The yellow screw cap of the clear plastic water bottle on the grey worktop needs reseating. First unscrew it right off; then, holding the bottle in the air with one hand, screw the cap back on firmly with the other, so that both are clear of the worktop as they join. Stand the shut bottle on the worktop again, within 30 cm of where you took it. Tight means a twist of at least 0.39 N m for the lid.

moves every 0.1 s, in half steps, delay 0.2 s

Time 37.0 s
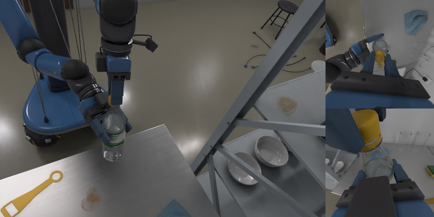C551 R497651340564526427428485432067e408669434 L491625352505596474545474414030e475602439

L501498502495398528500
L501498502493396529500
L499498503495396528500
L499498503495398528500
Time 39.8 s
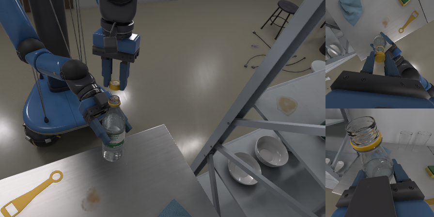C551 R497651340564526428429485431067e407669434 L491615354505596473403511522030e475597439

L500526496
L501534493
L501534490
L501528493
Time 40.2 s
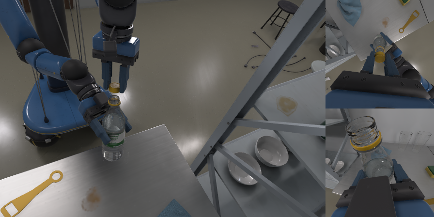C551 R496651340564526428429485431067e407669434 L491619353505596473403511522030e475600439

L501516497
L499508498500510496500
L500506500501524493500
L498506501502542487500
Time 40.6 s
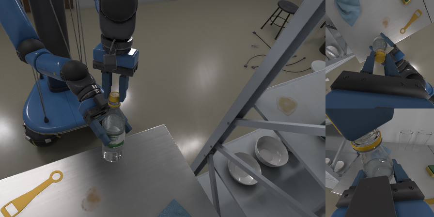C551 R497652339564526428429485431067e407669434 L491624352504596473403511523030e475602439

L499506503504560482500
L501504502506578477500
R499496503500500500500 L501502502506590474500
L501500502506598474500
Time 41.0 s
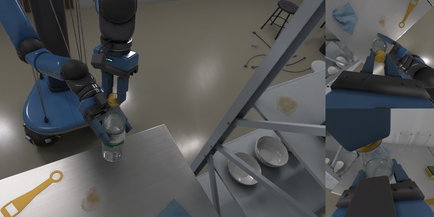C551 R497651340564525428429484432067e408669434 L491625352505596473421520557030e475602439

L499500503505602472500
L499500503504602470500
L499502503505602472500
L500502500507602471500
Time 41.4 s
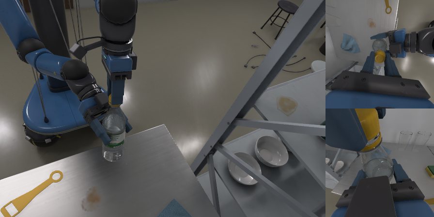C551 R497651340564526428429484432067e408669434 L491625352505596473487528595030e475603439

L500500500506602469500
L499500503504602470500
L499500503505602472500
L500500500507602471500
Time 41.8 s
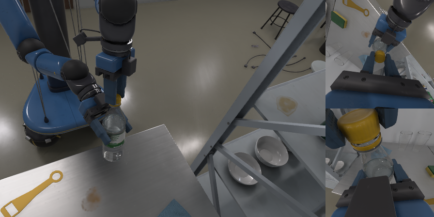C551 R497651340564526428429485431067e408669434 L491625352505596473564518575030e475603439

L500500500504602470500
L498500501504602470500
L498500501504602470500
L498500501504602470500
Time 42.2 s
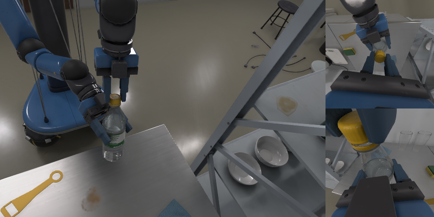C551 R497651340564526428429485431067e408669434 L491625352504596473600497507030e475602439

L500500500505602472500
L500500500505602472500
L498500501504602470500
L498500501504600470500
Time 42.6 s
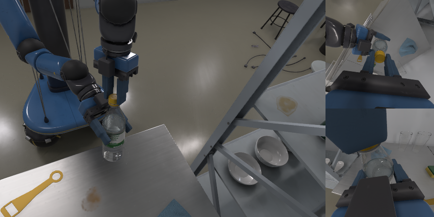C551 R497651340564526428429485431067e408669434 L491625352504596474573479435030e475601439

L498500501504596473500
L498500501504584478500
L498500501503572480500
L498500501503556485500
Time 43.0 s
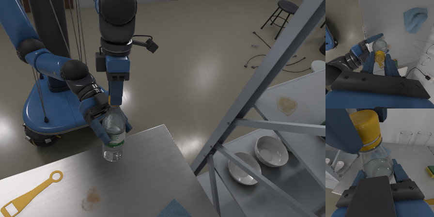C551 R497651340564525428429484431067e408669434 L491625352505596473504473404030e475602439

R499496503 L498500501502544487500
L498500501501532490500
L499500503502522495500
L499500503501512497500
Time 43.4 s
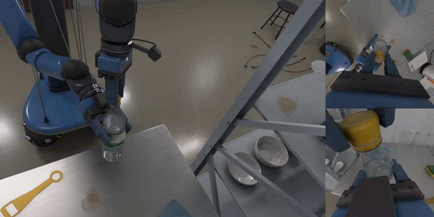C551 R496651340563525427428485433067e408669434 L491625351505596473465477409030e475602439

hold
hold
L498500501501504497514
hold
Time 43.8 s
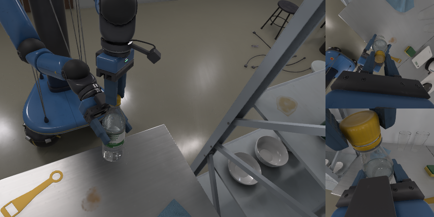C551 R496651340563525426427485433067e408669434 L491625352505596473460477411030e475602439

hold
hold
hold
hold
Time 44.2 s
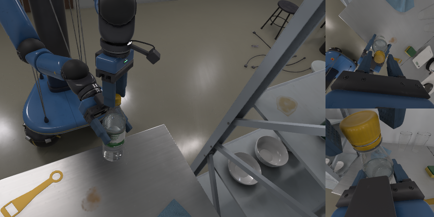C551 R497651340564526428429484431067e408669434 L491626351505596474459478412044e475602439

L500492504500502500512
L499482507
L500468509497500499538
L503458510496498500500
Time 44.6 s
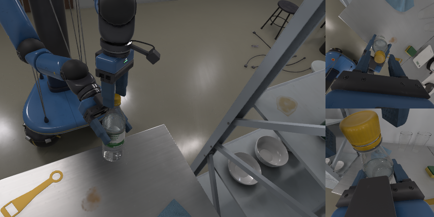C551 R497651340564526428429484431067e408669434 L491625352505596474458478412056e475601439

R499496498500500500500 L509460509491498500500
R501496488503500501500 L517468507485496497500
R505498475508502502500 L526484506482496496500
R508500460514504501500 L531496506479496495500
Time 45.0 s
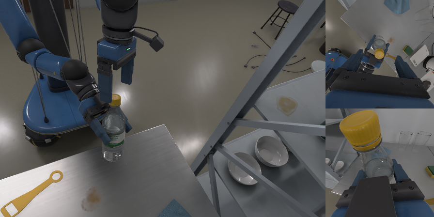C551 R497651338564527428429485431067e408668433 L493616353506594467459472413094e476604439

R509502445517504502500 L532502508478494493500
R511502433522506502500 L531502515477494494500
R510514431524508503500 L529500525474494494500
R510532438523508506500 L527500533476494493500
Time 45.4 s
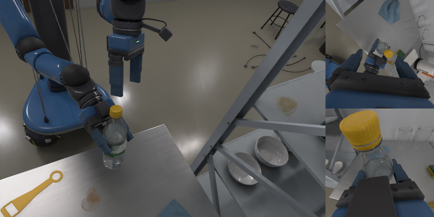C551 R499652328562535430427491432067e413656424 L499616355511588454461461417094e480619441

R505546459518506504500 L524500541476494493500
R499548482 L523498547476494493500
R499544498 L518498550477494492500
R499530503500502500500 L514496551480494493500
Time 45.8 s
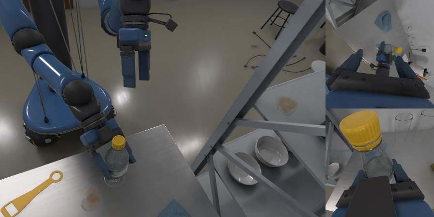C551 R500661316557547433424500435067e415644416 L506616362517576438462447424094e482637447

R499520503 L509496550483496493500
R499514503 L506496545484496495500
R499510503 L504498532489498497500
L501498515
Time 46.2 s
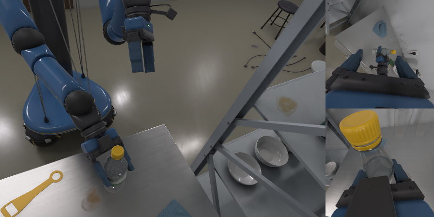C551 R501668316557547433423500436067e416644417 L509616373524564427462437432094e483649453

hold
hold
hold
hold
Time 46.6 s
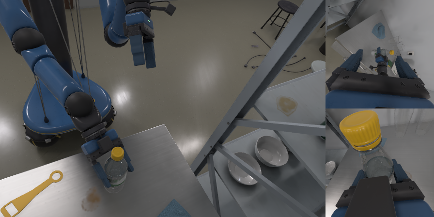C551 R501669316557547432423500436067e416644417 L509616376525562425462436434094e483650454

R498500501500500500515
hold
hold
hold
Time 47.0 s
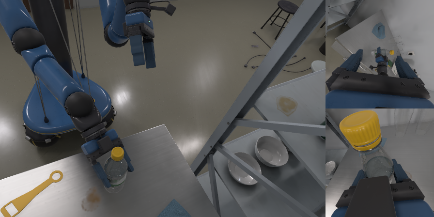C551 R501669316557547432423500436067e415645417 L509616376525562426462436434094e483650454

hold
hold
R499498503500500500512
R495492507
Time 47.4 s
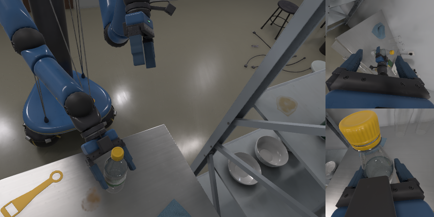C551 R500669316557547432423500436082e415645417 L509616376525562426462436434094e483650454

R486486517
R475474529
R464464540
R455454551
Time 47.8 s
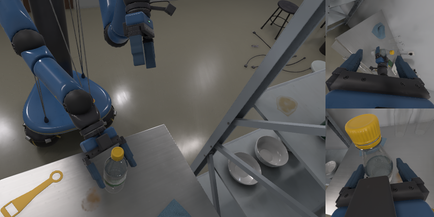C551 R498667319557547433423500436094e413651420 L509616376525562426462436434094e483650454

R449450557
R453454552
R462462543
R474472532
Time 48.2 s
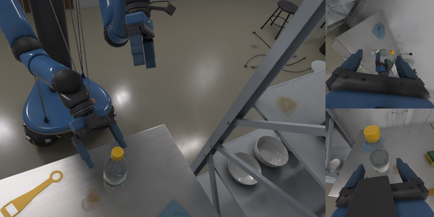C551 R487655332557547432423500436094e407663426 L509615376525562426462436434094e483650454

R484482520
R491492509
hold
R500498500
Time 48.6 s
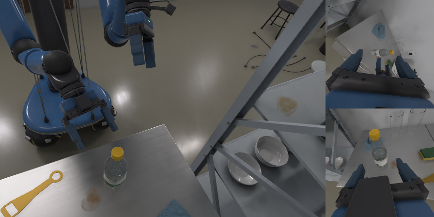C551 R483651337557547432423500436094e406666428 L509615376525562426462436434094e483650454

hold
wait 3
R502500499
hold
hold
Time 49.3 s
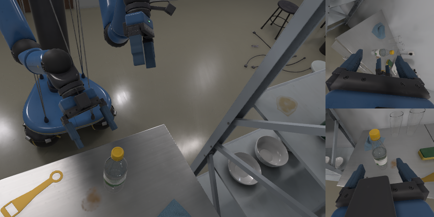C551 R483651337557547432423500436094e406666428 L509615376525562426462436434094e483650454

hold
hold
hold
hold
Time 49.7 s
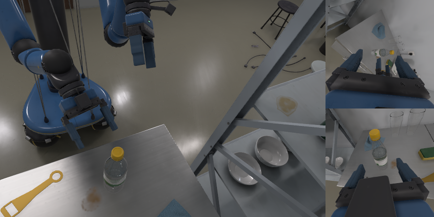C551 R483651337557547432423500436094e406666428 L509615376525562426462436434094e483650454

hold
hold
hold
hold
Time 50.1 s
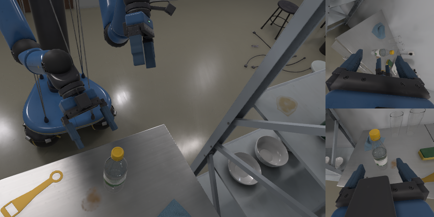C551 R483651337557547432423500436094e406666428 L509615376525562426462436434094e483650454

done
